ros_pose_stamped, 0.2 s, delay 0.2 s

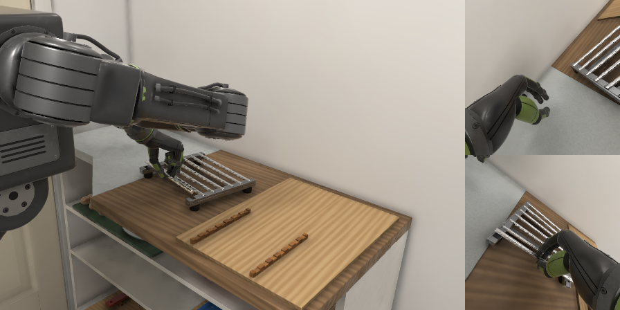R 457 58 54, 6 -2 -100, 98 -18 7, 4, tips 15 38 123, 23 57 125, 6 57 125, -10 42 56, -22 42 51. L 593 286 98, 10 -4 -99, -94 32 -11, 14, tips 15 -33 124, 24 -61 125, 6 -61 126, -10 -40 66, -21 -39 60. Base. Camera -238 -731 524, 72 59 -37, 65 -76 4
right_pose: {position: {x: 0.4568, y: 0.0581, z: 0.0537}, orientation: {x: 0.768, y: 0.640, z: 0.019, w: 0.028}}
right_gripper: {position: 0.0043}
right_thumb: {thumb_x: 0.0152, thumb_y: 0.0379, thumb_z: 0.1232}
right_index: {index_x: 0.0230, index_y: 0.0574, index_z: 0.1248}
right_middle: {middle_x: 0.0056, middle_y: 0.0569, middle_z: 0.1246}
right_ring: {ring_x: -0.0101, ring_y: 0.0423, ring_z: 0.0561}
right_little: {little_x: -0.0220, little_y: 0.0422, little_z: 0.0509}
left_pose: {position: {x: 0.5926, y: 0.2861, z: 0.0979}, orientation: {x: -0.583, y: 0.811, z: -0.045, w: 0.031}}
left_gripper: {position: 0.0135}
left_thumb: {thumb_x: 0.0146, thumb_y: -0.0326, thumb_z: 0.1240}
left_index: {index_x: 0.0240, index_y: -0.0608, index_z: 0.1254}
left_middle: {middle_x: 0.0060, middle_y: -0.0614, middle_z: 0.1258}
left_ring: {ring_x: -0.0095, ring_y: -0.0403, ring_z: 0.0659}
left_little: {little_x: -0.0213, little_y: -0.0388, little_z: 0.0597}
base: {forward: 0.0000, left: 0.0000, turn_left: 0.000}

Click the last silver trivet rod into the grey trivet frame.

right_pose: {position: {x: 0.4574, y: 0.0570, z: 0.0522}, orientation: {x: 0.767, y: 0.640, z: 0.021, w: 0.028}}
right_gripper: {position: 0.0000}
right_thumb: {thumb_x: 0.0166, thumb_y: 0.0559, thumb_z: 0.1161}
right_index: {index_x: 0.0218, index_y: 0.0482, index_z: 0.1209}
right_middle: {middle_x: 0.0056, middle_y: 0.0478, middle_z: 0.1200}
right_ring: {ring_x: -0.0103, ring_y: 0.0425, ring_z: 0.0560}
right_little: {little_x: -0.0215, little_y: 0.0418, little_z: 0.0511}
left_pose: {position: {x: 0.5926, y: 0.2850, z: 0.0980}, orientation: {x: -0.583, y: 0.811, z: -0.045, w: 0.031}}
left_gripper: {position: 0.0138}
left_thumb: {thumb_x: 0.0145, thumb_y: -0.0324, thumb_z: 0.1240}
left_index: {index_x: 0.0240, index_y: -0.0609, index_z: 0.1254}
left_middle: {middle_x: 0.0060, middle_y: -0.0622, middle_z: 0.1260}
left_ring: {ring_x: -0.0096, ring_y: -0.0402, ring_z: 0.0656}
left_little: {little_x: -0.0208, little_y: -0.0389, little_z: 0.0592}
